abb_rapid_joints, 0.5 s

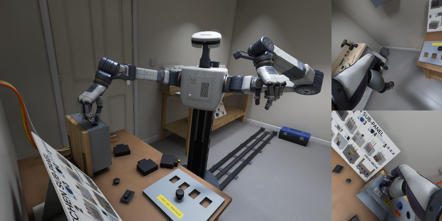R joints 99 32 -89 60 -107 68 -144, 758 -258 241, 0 -1 -100, 99 -10 0, 5, tips 15 37 125, 23 56 125, 6 56 125, -10 40 66, -21 39 60. L joints 113 64 -81 114 74 -105 73, 500 330 339, 0 0 -100, -87 -50 0, 26, tips 15 -19 125, 15 -75 125, 6 -43 74, -10 -40 66, -22 -39 59. Torso joints 636. Base. Camera 1197 251 497, -86 -39 -32, -43 90 4
T_ROB_R: MoveAbsJ [99.4,32.5,-89.3,59.8,-107.1,68.4,-144.2], vmax, fine, tool0;
T_ROB_R: g_MoveTo 4.7;
T_ROB_R: Set_thumb [14.9,36.5,124.6];
T_ROB_R: Set_index [23.3,56.1,125.1];
T_ROB_R: Set_middle [5.9,56.3,125.4];
T_ROB_R: Set_ring [-9.7,40.4,65.6];
T_ROB_R: Set_little [-21.5,38.9,59.6];
T_ROB_L: MoveAbsJ [113.1,64.1,-80.7,114.4,74.4,-105.4,72.9], vmax, fine, tool0;
T_ROB_L: g_MoveTo 25.5;
T_ROB_L: Set_thumb [14.8,-18.6,124.6];
T_ROB_L: Set_index [15.2,-74.8,125.2];
T_ROB_L: Set_middle [6.1,-43.5,74.1];
T_ROB_L: Set_ring [-10.3,-39.6,65.8];
T_ROB_L: Set_little [-21.9,-39.3,59.1];
Set_torso [636.1];
Set_base [0.0,0.0,0.0];

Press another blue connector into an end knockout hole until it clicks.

T_ROB_R: MoveAbsJ [98.4,32.8,-89.7,60.6,-107.7,67.3,-143.4], vmax, fine, tool0;
T_ROB_R: Set_thumb [14.7,36.3,124.8];
T_ROB_R: Set_index [23.1,55.6,124.7];
T_ROB_R: Set_middle [5.8,56.5,125.5];
T_ROB_R: Set_ring [-9.8,40.4,65.8];
T_ROB_R: Set_little [-21.3,39.0,59.7];
T_ROB_L: g_MoveTo 25.8;
T_ROB_L: Set_thumb [15.0,-18.4,124.6];
T_ROB_L: Set_index [15.2,-74.6,125.2];
T_ROB_L: Set_middle [5.8,-43.8,73.7];
T_ROB_L: Set_ring [-10.3,-39.7,65.9];
T_ROB_L: Set_little [-21.6,-39.2,59.1];
Set_base [0.0,-0.1,0.0];
